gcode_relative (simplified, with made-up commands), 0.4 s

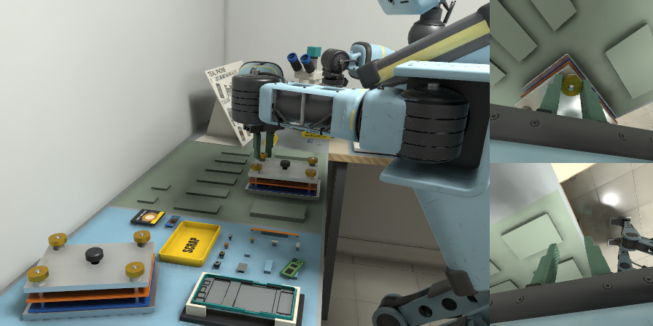R 444 -356 884, 0 0 -100, -99 -14 0, 38. L 533 -79 840, -1 1 -100, -50 -86 0, 27. Base. Camera 0 901 1221, 49 -80 -35, -85 -53 3

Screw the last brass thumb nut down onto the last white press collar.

T2 G91 G1 X-0.1 Y-0.4 Z-0.3 A0.1 B-0.3 C-31.4 S16.2
